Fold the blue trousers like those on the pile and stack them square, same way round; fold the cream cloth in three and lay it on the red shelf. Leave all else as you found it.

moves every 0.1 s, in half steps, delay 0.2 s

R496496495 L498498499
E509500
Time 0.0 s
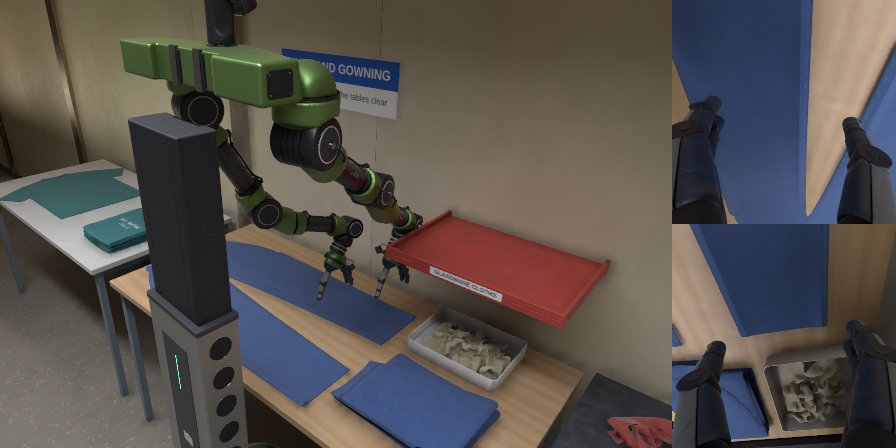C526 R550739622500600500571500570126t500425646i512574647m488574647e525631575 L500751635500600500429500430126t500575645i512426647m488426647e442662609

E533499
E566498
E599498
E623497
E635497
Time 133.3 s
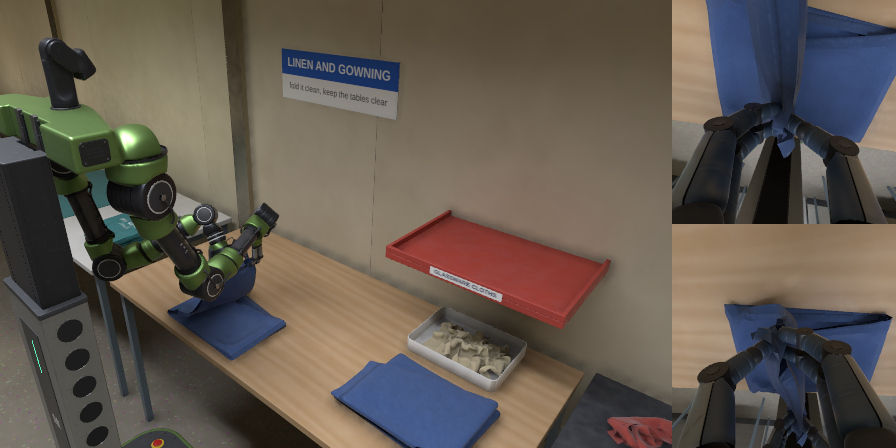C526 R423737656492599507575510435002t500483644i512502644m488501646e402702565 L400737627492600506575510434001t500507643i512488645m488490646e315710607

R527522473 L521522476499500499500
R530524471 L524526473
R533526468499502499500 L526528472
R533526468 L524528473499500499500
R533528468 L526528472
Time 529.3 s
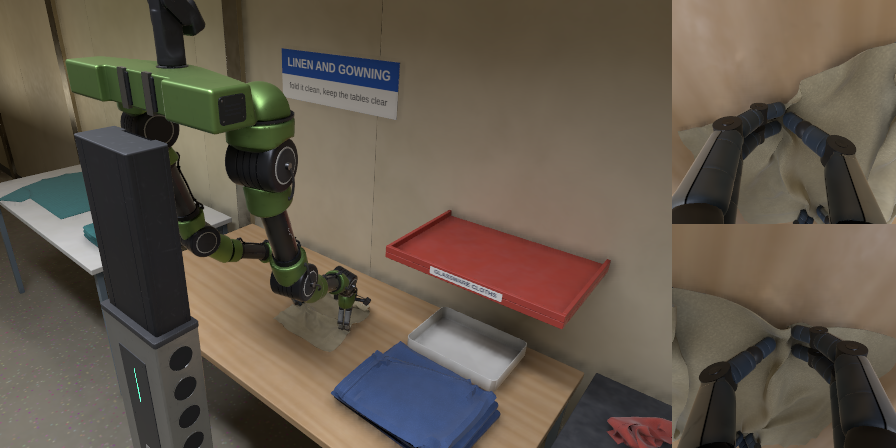C526 R511776615500600499475499403014t500483645i512515646m488514646e473678531 L468776652500600500587500549000t500507645i512493646m488491646e395679593

Ri500496500m500495500
Rt500504500i500496500m500495500
Rt500499500i500495500m500495500
Ri500495500m500494500
Ri500494500m500499500
Ri500494500
Ri500494500
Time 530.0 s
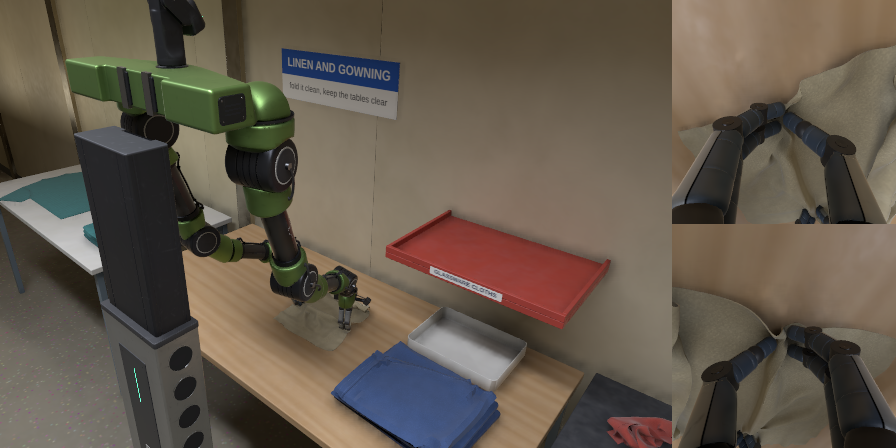C526 R511776615500600498475498403010t500483646i512510647m488509647e473678531 L468776652500600500587500549000t500507645i512493646m488491646e395679593

Rt500506498i500495498m500494498
R496506495t500516493i500488494m500486494
Rt500526487i500481489m500479489
Rt500526486i500479489m500480489
Rt500520489m500484491
R497504497i500484492
R497506497
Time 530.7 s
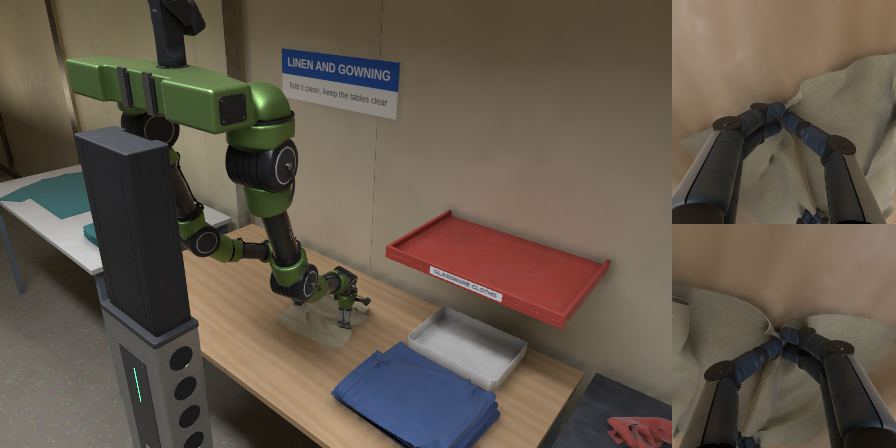C526 R511776615500600498475498403000t500490642i512504644m488502644e473678531 L468776652500600500587500549000t500507645i512493646m488491646e395679593

hold
R497506497
hold
R496508498
hold
R496506498
hold
hold
hold
R495506497
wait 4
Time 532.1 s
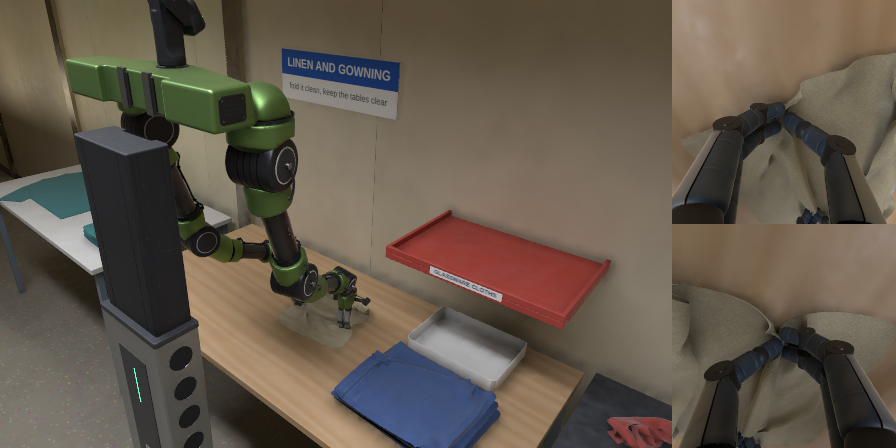C526 R510776616500600499476499403000t500490642i512504644m488502644e473678532 L468776652500600500587500549000t500507645i512493646m488491646e395679593

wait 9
R497496497500500500500 L497494497502502499500
R497484497502500499500 L496484498502504499500
R497468497503498497500 L497468500503504497500
R500450497506498498500 L497452503505506496500
R502436499507498496500 L498438504505506496500
R502430499 L498430504506506498500
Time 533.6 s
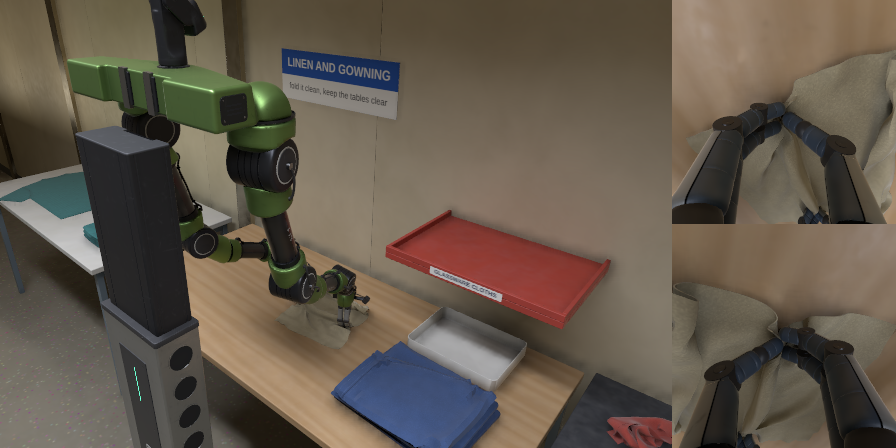C526 R510772616501600500476500403000t500490642i512504644m488502644e471679528 L468772652501600501588498547000t500507645i512493646m488491646e392680591

R501426502506500495500 L500426506506504498500
R503424503506500495500 L498426507507504496500
R503426503508500494500 L498426507508504494500
R504424505508500494500 L498424507508504494500
R501424504508500494500 L497424505508504494500
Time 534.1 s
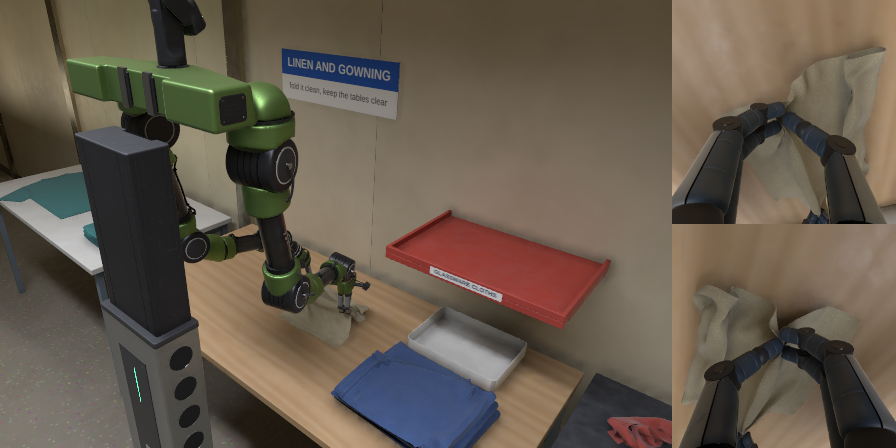C526 R511757616504600505477506403000t500490642i512504644m488502644e468681521 L468757654504600506590493543000t500507645i512493646m488491646e387682586

R501424504508500494500 L498424507508504494500
R501424504508500494500 L498426507508504494500
R501426504506500495500 L501424507506504495500
R502424506506500495500 L501424507507502496500
R502424506506500495500 L501424507507502496500
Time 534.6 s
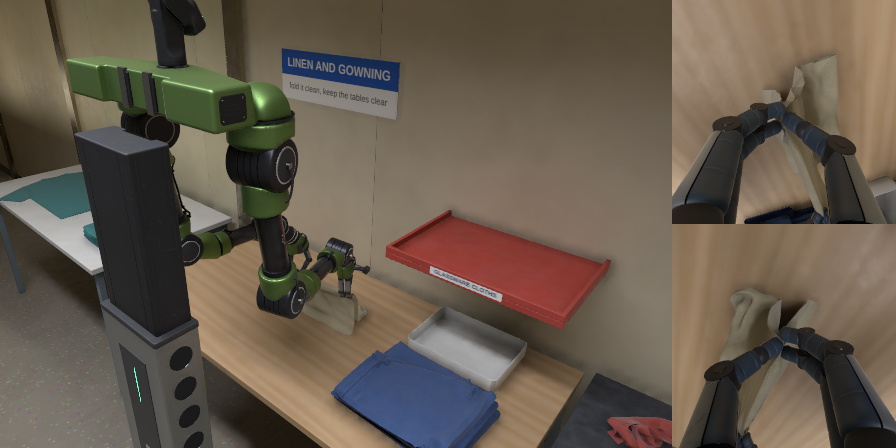C526 R512741618509599510477512403000t500490642i512504644m488502644e466682517 L468741655510599511591487540000t500507645i512493646m488491646e383682583

R504426505508500494500 L500426506506502495500
R503426503508500494500 L502424506508502494500
R504424505508500494500 L502424506508502494500
R504424505509500492500 L502424506510502494500
R505424506509500492500 L502426506509502492500
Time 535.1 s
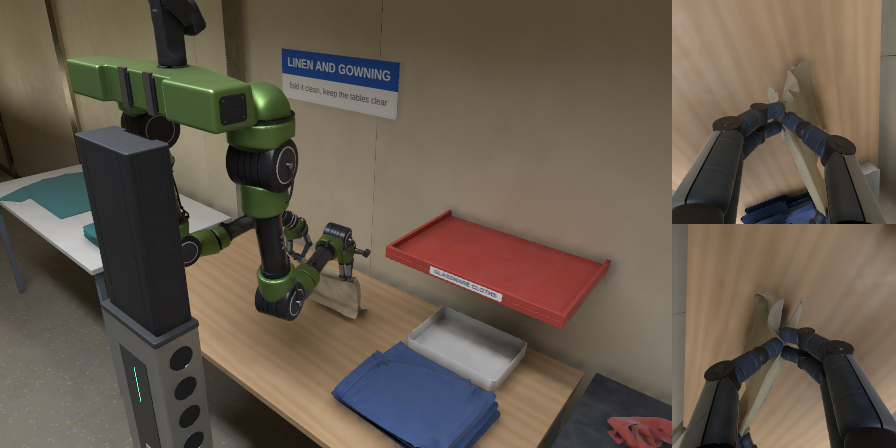C526 R512726619513598516478518404000t500490642i512504644m488502644e465682515 L469726657514598516591481538000t500507645i512493646m488491646e382682582

R505426506511500491500 L504426507511502491500t500478486i500515491
R504424507511500491500 L505424506511502491500t500483489i500514492
R504424507511500491500 L506424508512502492500m500515492
R506424508509500492500 L508424506512502492500
R508424509509500492500 L508426506511502491500
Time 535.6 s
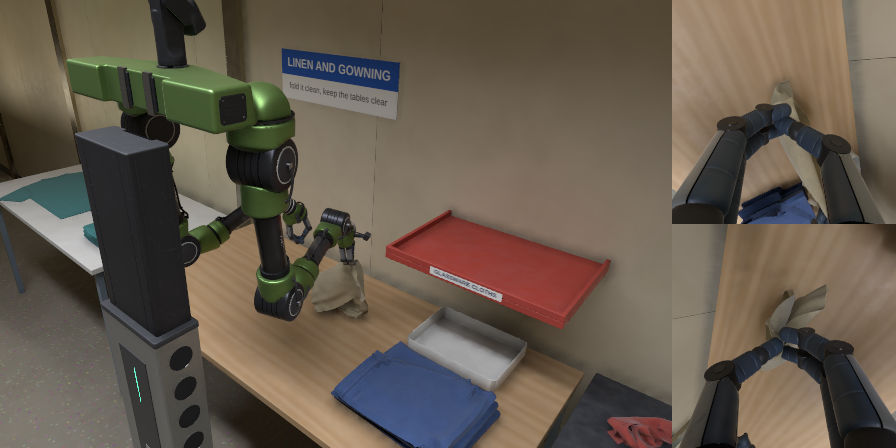C526 R514710621519596522479526406000t500490642i512504644m488502644e465682515 L470710659519595523590473535000t500498640i512499644m488496644e382682582

R508424509509500492500 L508426509509502492500
R508426509511500491500 L508426509509502492500
R508426509511500491500 L509426511509502492500t500486491i500512493m500513493
R509426508511500491500 L508426509509502492500t500492495i500507496m500508496
R511424509509500492500 L511424509511502491500t500497499i500502499m500503499
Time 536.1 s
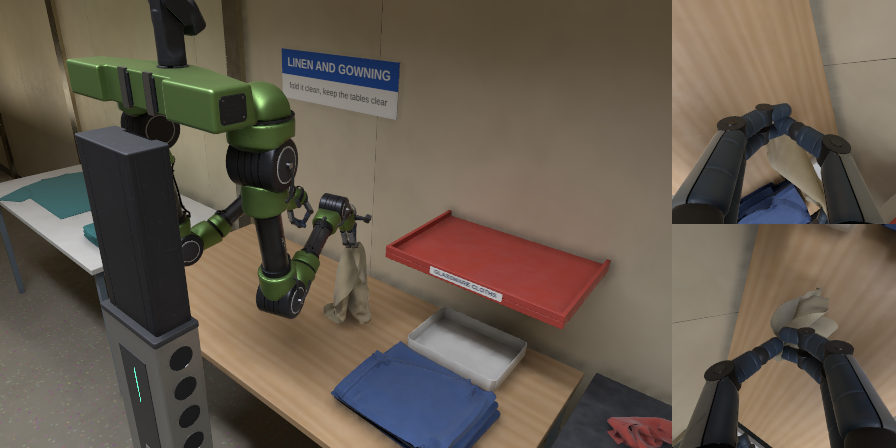C526 R516695623525592529481534408000t500491642i512504644m488502644e466682518 L472695661525592529589466532000t500498640i512499644m488496644e384682584

R512426511509502492500 L511426509512502492500t500503501i500498501m500498501
R513426512509502492500 L513428512510502494500t500507503i500495502m500496502
R514428514511500491500 L514428514510502494500
R516428513511500491500 L517428514509500492500i500496502m500497501
R519430513509500492500 L517428514511500491500
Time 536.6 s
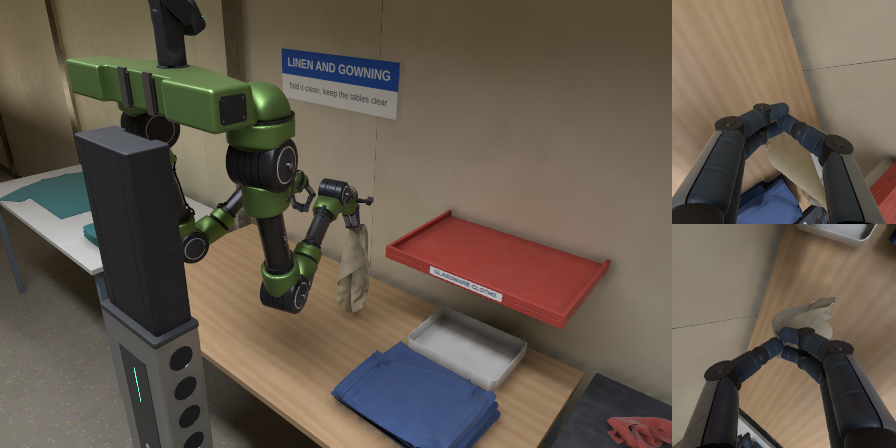C526 R519680626530589535483541411000t500491642i512504644m488502644e468681523 L475679664530588536587459527000t500502642i512496645m488493646e388681588

R520428514509500492500 L520428514511500491500m500499500
R520430514509500492500 L520430514510502494500t500491495i500507496m500508496
R521430516509500492500 L523430515510502494500t500481489i500515492m500516492
R523430517509500492500 L524430516510502494500t500478486i500518490m500518491
R523430517509500492500 L524430516509502492500t500486492i500512494m500512495
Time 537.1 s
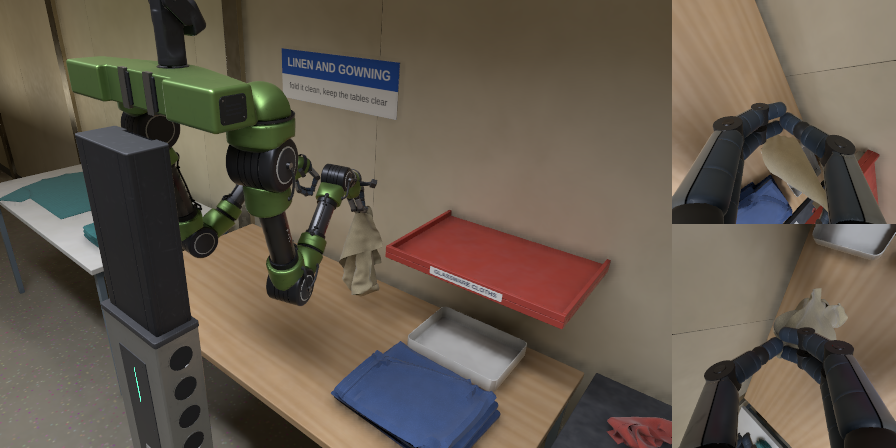C526 R523665630535584541485548414000t500491642i512504644m488502644e471679529 L479665668535584542585452524000t500501641i512495645m488495644e395679594

R524430516508500491500 L524432516509502492500t500495497i500506497m500506498
R526432518508500491500 L526432518509502492500t500501501i500501500m500501500
R526432518511500491500 L526432518509500492500t500507503i500496502m500496502
R527432519511500491500 L525432520509500492500t500507503i500496502m500495502
R527432519511500491500 L527432519511500491500m500496501
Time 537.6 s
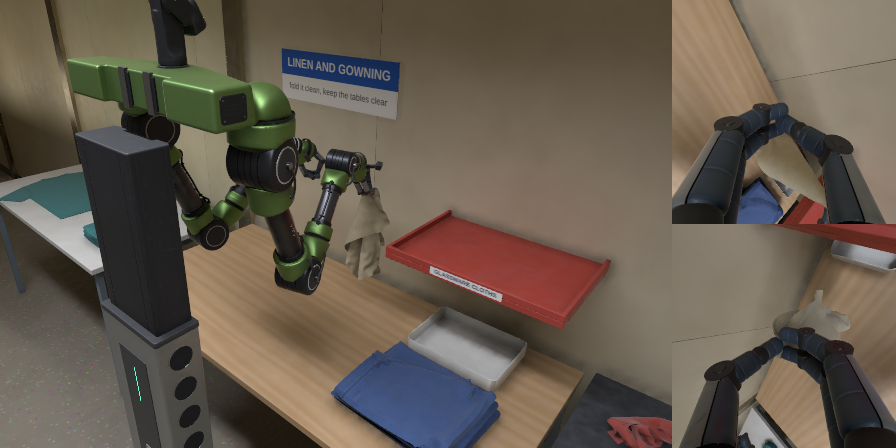C526 R529651634540579546488554417000t500491642i512504644m488502644e476675537 L485651672540579547582447520000t500501641i512495645m488495645e402676600

R527434519509500492500 L527434519512502492500t500503501
R527434519509500492500 L527434519510502494500t500491496i500507497m500507497
R528434521509500492500 L528434521508500494500t500481489i500515492m500515492
R528434521509500492500 L528434521508500494500t500505502i500500501m500500501
R529434522509500492500 L529434522509500492500t500506504i500499502m500500502
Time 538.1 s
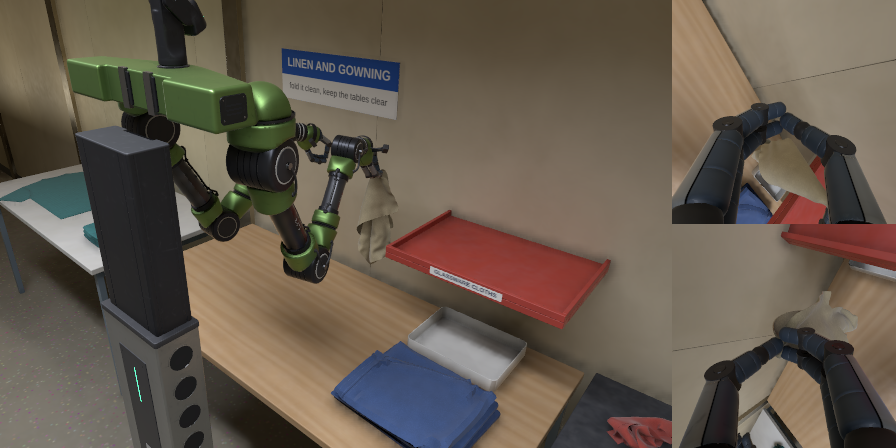C526 R535637639544574551492560420000t500491642i512504644m488502644e481671545 L491637677544573552580441515000t500501641i512495645m488495645e410671607

R529436522509500492500 L529436522509500492500
R531436524508500494500 L531436524509500492500t500503501i500500499m500499500
R531438524508500494500 L531438524508500494500t500491495i500509496m500508496
R532436522509500492500 L531438524508500494500t500480488i500517492m500516492
R534438524509500492500 L532438525509500492500t500477485i500520490m500519490
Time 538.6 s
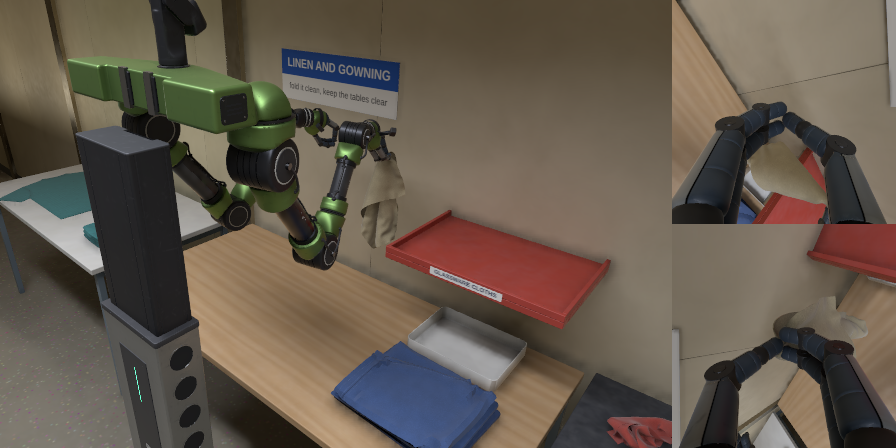C526 R542624644548568555495565424000t500491642i512504644m488502644e487665553 L498624682548568556577437512000t500506644i512496646m488495645e418665613

R534438524509500492500 L534438524509500492500t500485491i500513493m500513494
R533440527508500494500 L535440526509500492500t500492496i500507497m500507497
R532444525508500494500 L534444524508500494500t500499499i500502499m500501499
R529450522508500494500 L529450522508500494500t500505502i500497501m500497501
R526460518508500494500 L524460516506500495500t500505502i500497501m500496501
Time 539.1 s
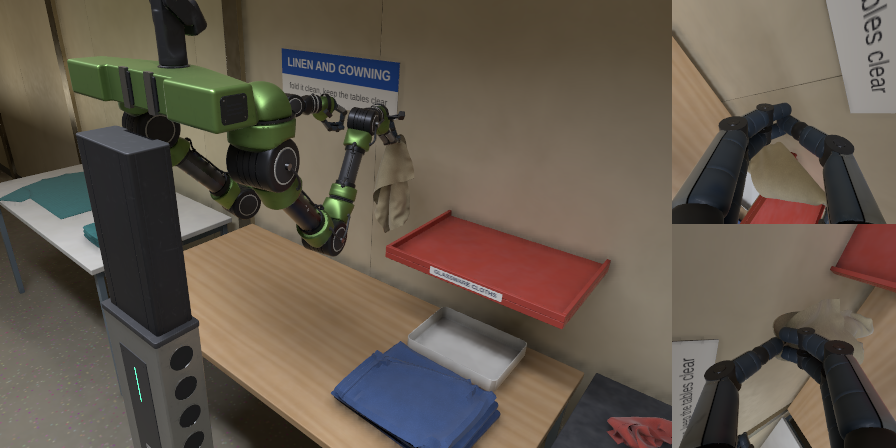C526 R549612650551563559498569428000t500491642i512504644m488502644e493658560 L505611688551563559574433508000t500502642i512499645m488498645e425657619

R519468513 L518468511506500495500i500497501m500497501
L511480507
hold
R499494498 Lt500497498i500503499m500503499
Lt500486493i500511495m500512495
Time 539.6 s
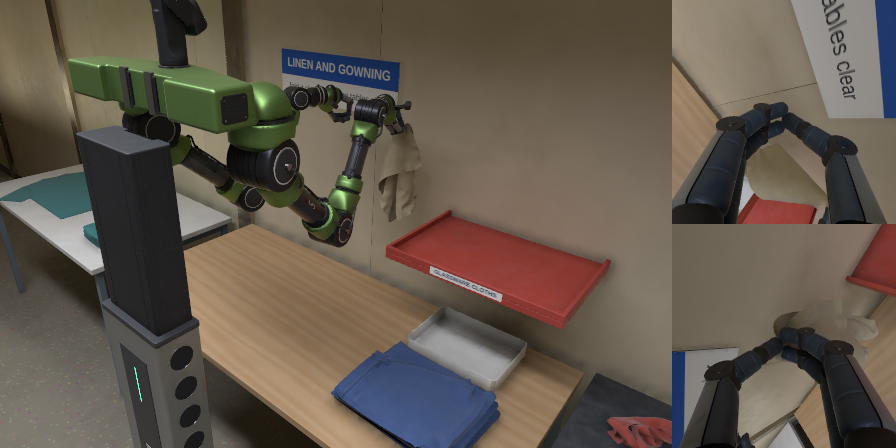C526 R553606653553560560500571430000t500491642i512504644m488502644e496654562 L510606691552559561572430506000t500507643i512495646m488494646e428654621

Lt500478486i500518490m500519490
L497498497t500482489i500516491m500516492
Lt500490494i500510495m500509495
Lt500497499i500504498m500503498
L496498495t500503502i500499501m500498501
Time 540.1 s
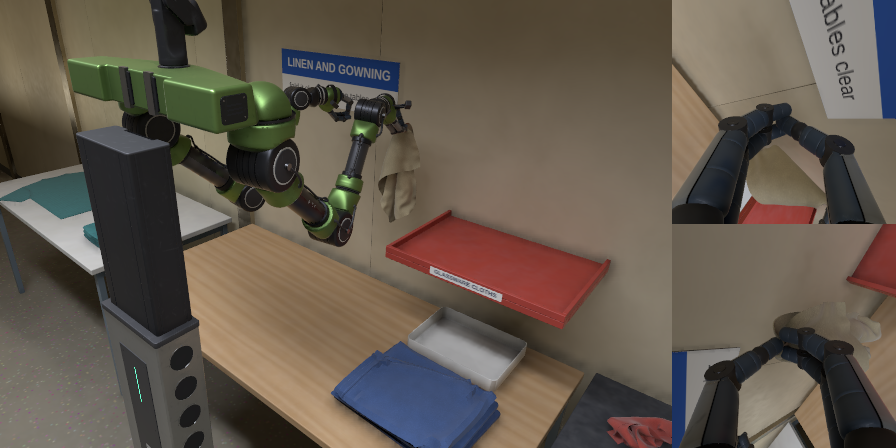C526 R553606653553559561500571430000t500491642i512504644m488502644e496654562 L509606691553559561571430506000t500500640i512499644m488499644e428654621

Lt500506503i500496502m500496502
Lt500506502
hold
hold
Lt500496499i500503499m500503499
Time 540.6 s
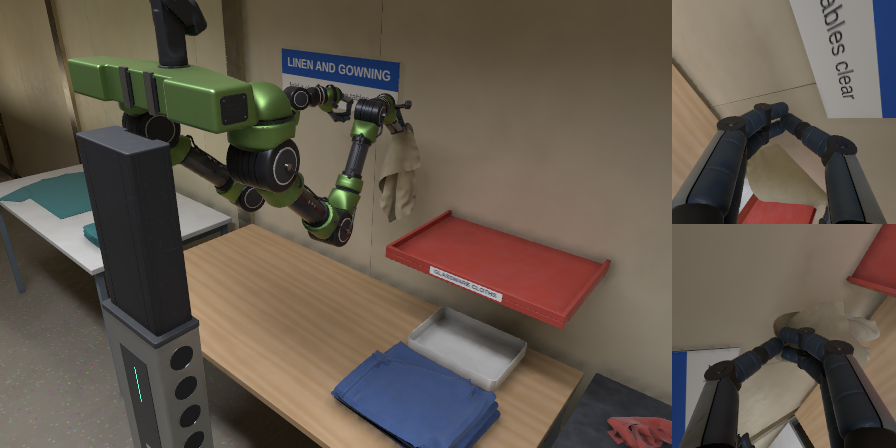C526 R553606653553559561500571430000t500491642i512504644m488502644e496654562 L509606691553559561571430506000t500507643i512495646m488495646e428654621

Lt500486493i500512494m500511494
Lt500477487i500519489m500518490
Lt500482489i500516491m500515492
Lt500490495i500509495m500509496
Lt500498499i500503498m500503498
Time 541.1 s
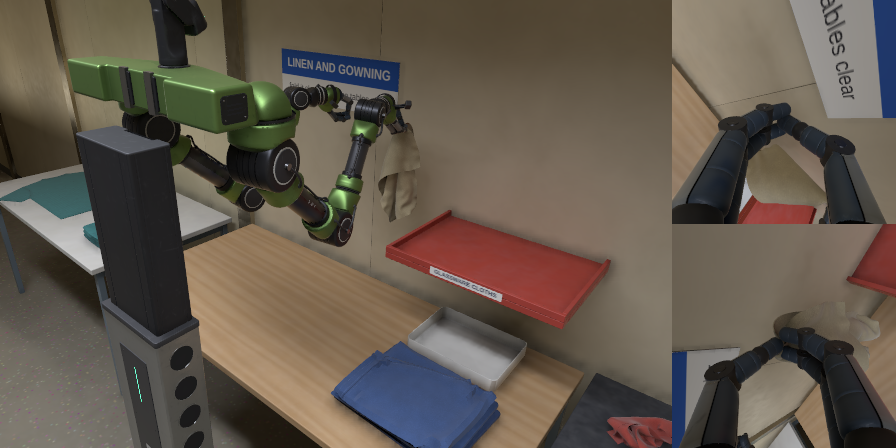C526 R553606653553559561500571430000t500491642i512504644m488502644e496654562 L509606691553559561571430506000t500500640i512499644m488498644e428654621

Lt500504502i500499501m500498501
Lt500507503i500497502m500496502
Li500497501
Lm500498501
Lt500502501i500499500
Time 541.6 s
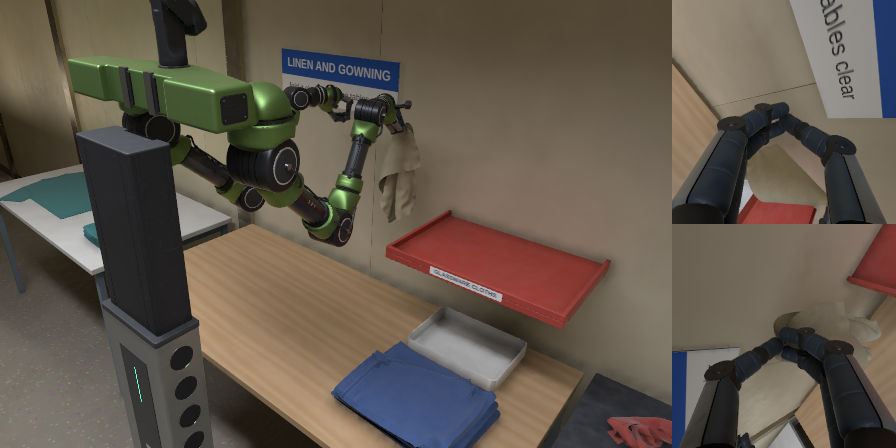C526 R553606653553559561500571430000t500491642i512504644m488502644e496654562 L509606691553559561571430506000t500505643i512496646m488495646e428654621

Lt500490495i500508496m500508496
Lt500480488i500516491m500516491
Lt500478486i500519489m500518489
Lt500487492i500512494m500512494
Lt500495498i500506498m500505498
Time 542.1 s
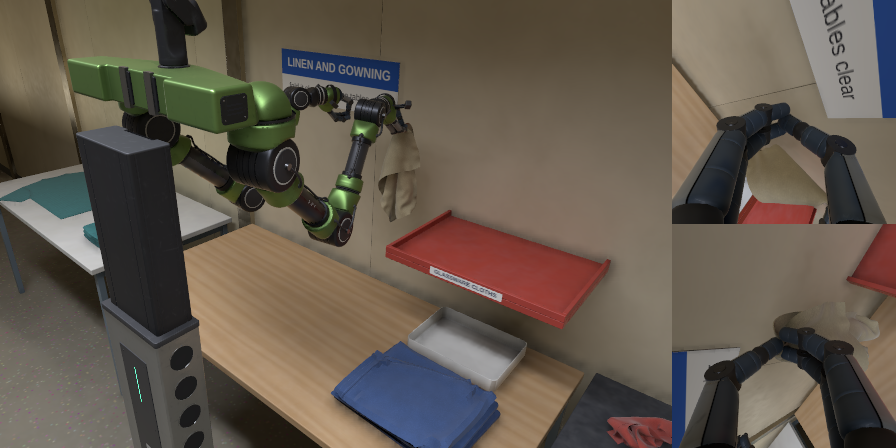C526 R553606653553559561500571430000t500491642i512504644m488502644e496654562 L509606691553559561571430506000t500500640i512499644m488498644e428654621

Lt500501501i500501500m500500501
Lt500507503i500496502m500496502
hold
Lt500505502m500497501
hold
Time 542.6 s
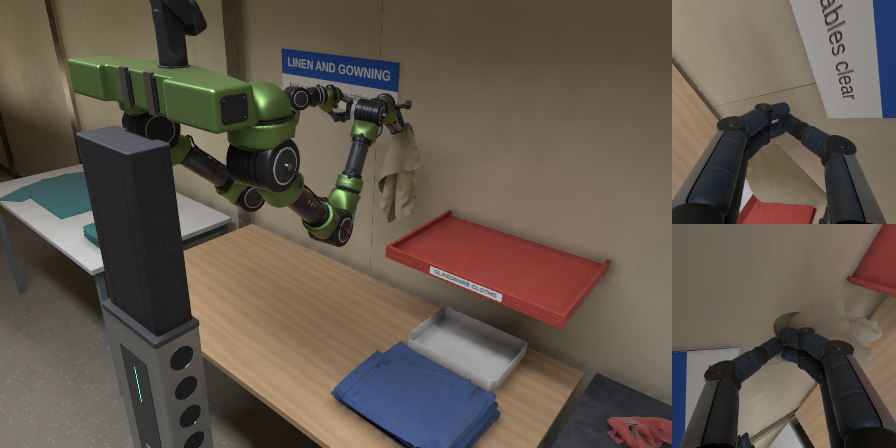C526 R553606653553559561500571430000t500491642i512504644m488502644e496654562 L509606691553559561571430506000t500505642i512496646m488496646e428654621

Lt500496498i500504498m500504498
Lt500485493i500512494m500512494
Lt500477486i500519489m500519489
Lt500482490i500515492m500514492
Lt500491495i500509496m500508496
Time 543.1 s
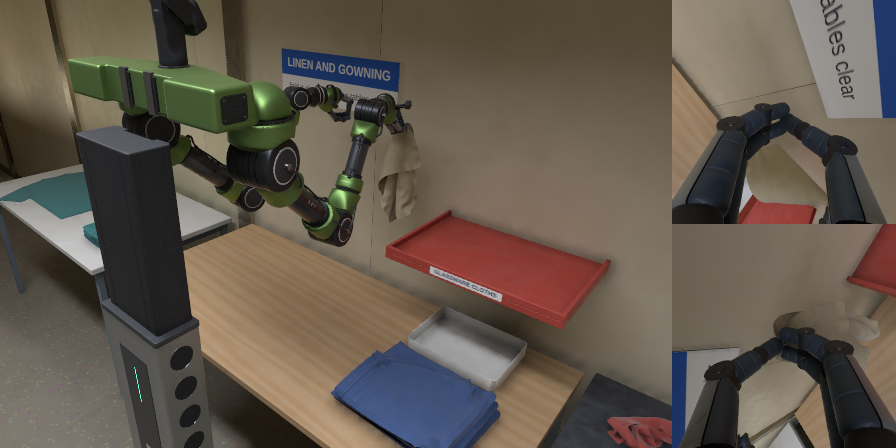C526 R553606653553559561500571430000t500491642i512504644m488502644e496654562 L509606691553559561571430506000t500502641i512498644m488498644e428654621

Lt500498500i500503499m500503499
Lt500504502i500499501m500498501
Lt500507503i500497502m500496502
Li500497501
hold
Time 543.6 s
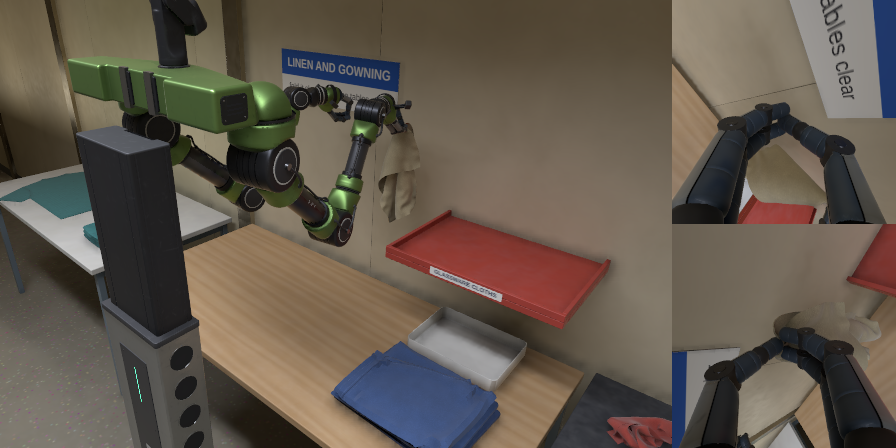C526 R553606653553559561500571430000t500491642i512504644m488502644e496654562 L509606691553559561571430506000t500503642i512497646m488496645e428654621

Lt500502501
Lt500490495i500508496m500508496
Lt500480489i500516492m500516492
Lt500478486i500519489m500518490
Lt500485492i500513493m500512494
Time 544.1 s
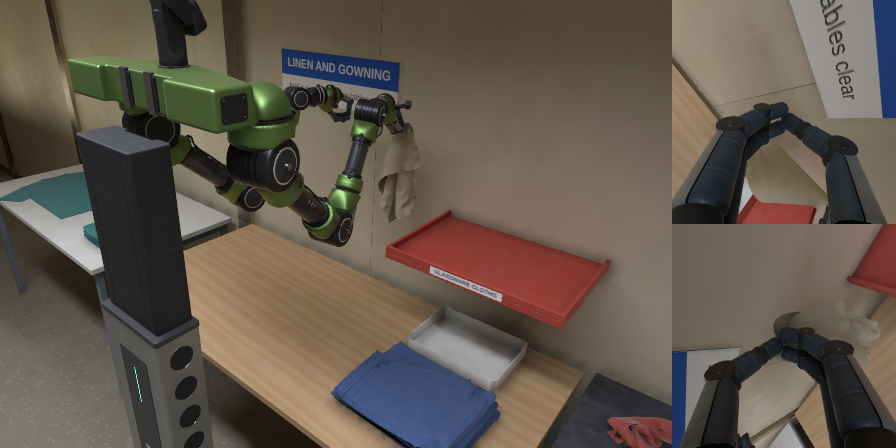C526 R553606653553559561500571430000t500491642i512504644m488502644e496654562 L509606691553559561571430506000t500503641i512498645m488497645e428654621

Lt500494497i500507497m500506497
Lt500500501i500502499m500501499
Lt500506503i500497502m500496502
Lt500506503i500496502m500496502
Lt500506502i500497501
Lt500504501
Lt500498498i500502498m500503498
Lt500490495i500508496m500508496
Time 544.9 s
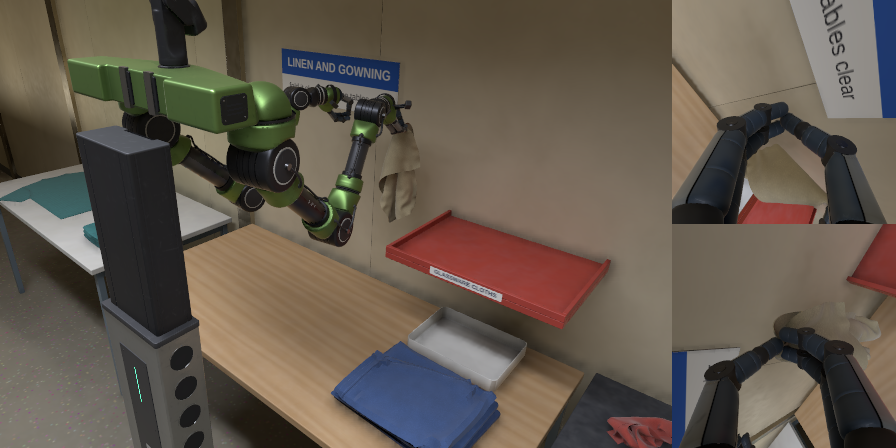C526 R553606653553559561500571430000t500491642i512504644m488502644e496654562 L509606691553559561571430506000t500507643i512495646m488494646e428654621

R497500497 L494506492t500497498i500501498m500501498
R495500497 L488516489501502502500t500514503i500485502m500486502
R493502495 L482530481503504503500t500525503i500474502m500478502
R490502495 L476540475505506506500t500525503i500475502m500476502
R489506493 L470552468505506506500
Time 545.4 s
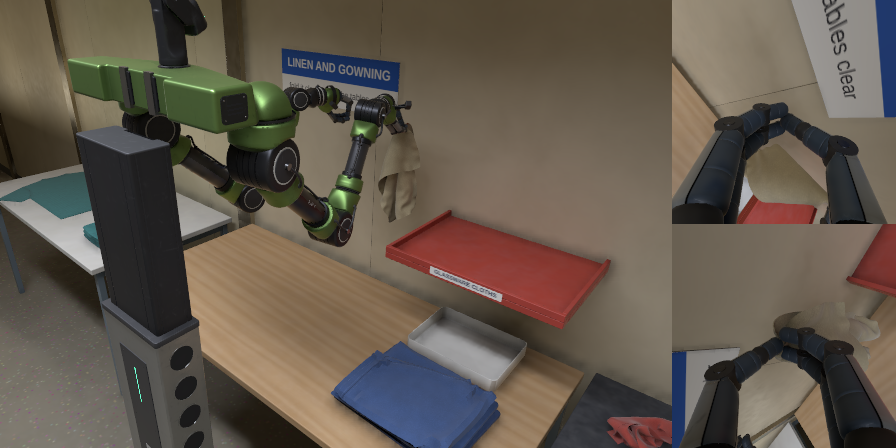C526 R553606653553559561500571430000t500491642i512504644m488502644e496654562 L508607690553559561572431505004t500511643i512490646m488490646e426656620

R488506492 L467560465506508508500i500493500m500492500
R487510490500500503500 L466566463506508508500i500498500
R487510490 L468566462509508508500
R487512490 L468566462509508508500t500500501i500501500
R485512489 L468568462508508509500
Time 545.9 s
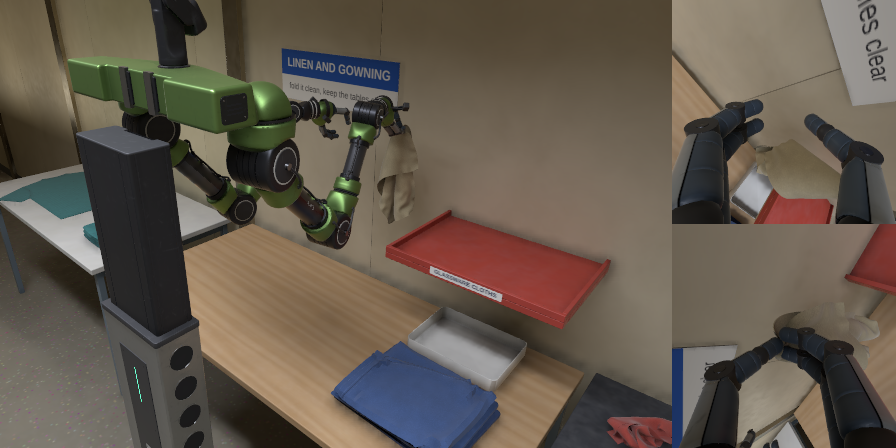C526 R551608652552560561500571430000t500491642i512504644m488502644e494656561 L503619684553559561575434498045t500531645i512469647m488470647e417665612

R484514490 L468568462506508508500t500499500i500501499
R482516489 L468568462506508508500
R482518489498500501500 L469570463508508509500
R482518489 L469570463508510509500
R482518489 L472570464508510509500
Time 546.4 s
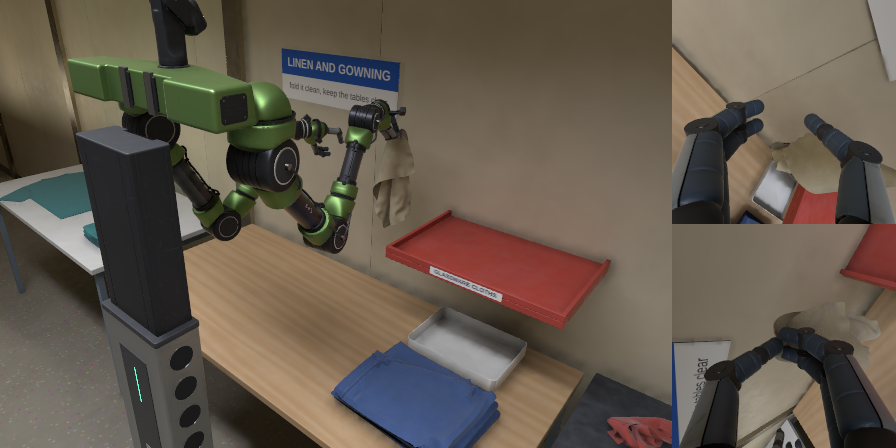C526 R548611650552560560499571430000t500491642i512504644m488502644e492659559 L496633676553558562578439490043t500531645i512471646m488470647e406674602

R481520487 L472570464508510509500
R481520487 L473572465509508508500
R480522486498500501500 L475572464509508508500
R478522487 L476572465509508508500
R477524485497500503500 L476572465511510509500
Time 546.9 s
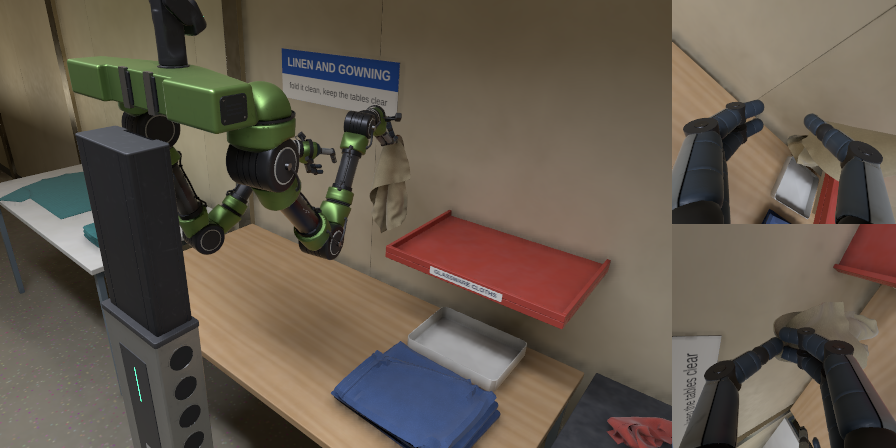C526 R545615648552561560499571429000t500491642i512504644m488502644e489662556 L490648669553558562581445481043t500531645i512471646m488470647e394680592

R476528484 L479574466511510509500
R474530482497500503500 L480574464511510509500
R474534482497498503500 L483576462511510509500
R473536481496498501500 L486574462513510510500
R472538479496498501500 L486574462513510510500
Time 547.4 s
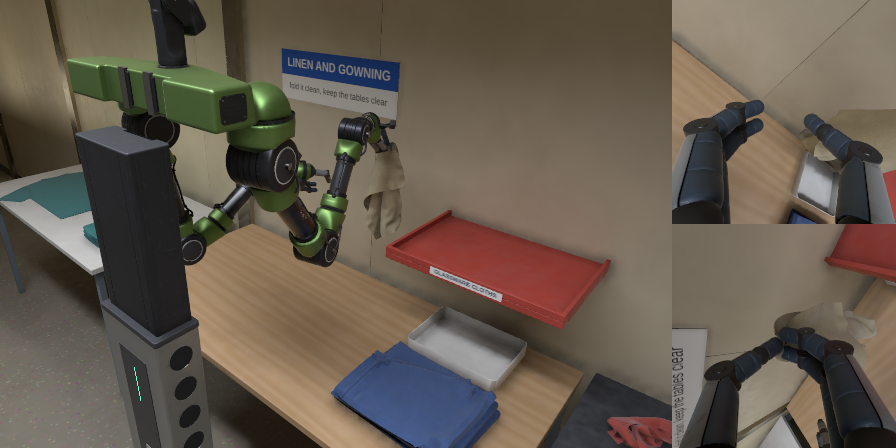C526 R540621646551563559498569428000t500491642i512504644m488502644e485666552 L486664662554556563583452472043t500531645i512471646m488470647e383682582

R471540478496500501500 L489574462512510508500
R469544479497500503500 L489574462512510508500
R469544479497500503500 L490574461512510508500
R469544479495500504500 L492574460513510510500
R469544479 L493574458513510510500
